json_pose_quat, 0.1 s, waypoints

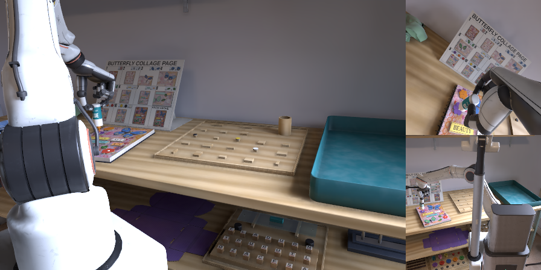R 442 580 110, 0 -1 -100, 96 27 0, 14, tips 25 42 154, 25 89 156, 9 64 89, -15 61 79, -31 60 72. Base. Camera -88 -465 353, 69 66 -31, 68 -73 -4
{"arm": {"position": [0.442, 0.580, 0.110], "rotation": [0.001, 0.605, 0.796, -0.004], "gripper": 0.014, "thumb": [0.025, 0.042, 0.154], "index": [0.025, 0.089, 0.156], "middle": [0.009, 0.064, 0.089], "ring": [-0.015, 0.061, 0.079], "little": [-0.031, 0.060, 0.072]}, "base": [0.000, 0.000, 0.000]}

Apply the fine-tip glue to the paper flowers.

{"arm": {"position": [0.442, 0.579, 0.109], "rotation": [0.001, 0.605, 0.796, 0.000], "gripper": 0.000, "thumb": [0.025, 0.049, 0.152], "index": [0.027, 0.082, 0.154], "ring": [-0.015, 0.062, 0.079], "little": [-0.030, 0.059, 0.072]}}
